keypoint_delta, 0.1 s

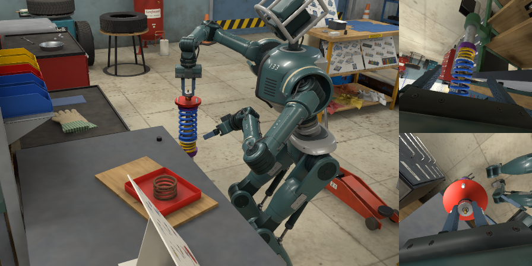R -38 619 1682, 0 100 1, 100 0 5, 30. L 78 759 1584, -61 59 53, -65 1 -76, 105. Base. Camera 1602, 1 43 90, 100 -2 0

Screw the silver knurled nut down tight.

R500500500489499501509500502 L500500500 B500500500
